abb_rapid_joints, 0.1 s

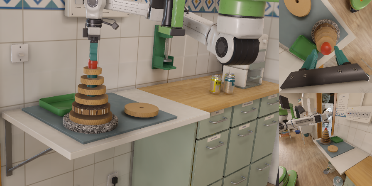R joints -1 100 -89 57 -82 96 161, 837 341 311, 0 0 -100, -98 21 0, 57. Torso joints 513. Base. Camera -682 730 586, 90 -36 -26, -35 -93 7
MoveAbsJ [-1.3,99.8,-89.4,57.5,-81.9,95.9,161.4], vmax, fine, tool0;
g_MoveTo 56.9;
Set_torso [513.3];
Set_base [0.0,0.0,0.0];

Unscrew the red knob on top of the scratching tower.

MoveAbsJ [-0.9,98.2,-90.3,59.4,-83.1,93.8,162.6], vmax, fine, tool0;
g_MoveTo 56.0;
Set_base [0.0,0.1,0.0];
